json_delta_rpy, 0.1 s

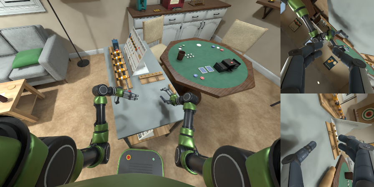R 598 -149 850, 67 68 -28, 40 -2 92, 52, tips 0 -35 146, 12 34 147, -12 34 147. L 490 62 952, -4 -96 -27, 73 15 -66, 22, tips 0 20 146, 12 -19 146, -12 -19 147. Base. Camera 105 5 1543, 57 4 -82, 6 -100 0

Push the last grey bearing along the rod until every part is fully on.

{"right": {"position": {"x": 4.0, "y": -2.8, "z": 0.4}, "rotation": {"roll": -2.0, "pitch": -0.6, "yaw": 1.3}, "grip": 0.38, "thumb": {"thumb_x": 0.0, "thumb_y": 3.0, "thumb_z": -0.5}, "index": {"index_x": 0.0, "index_y": -1.9, "index_z": 0.0}, "middle": {"middle_x": 0.0, "middle_y": -2.8, "middle_z": 0.0}}, "left": {"position": {"x": -0.3, "y": 0.4, "z": -1.0}, "rotation": {"roll": 1.0, "pitch": 0.6, "yaw": 1.5}, "grip": 0.18}}
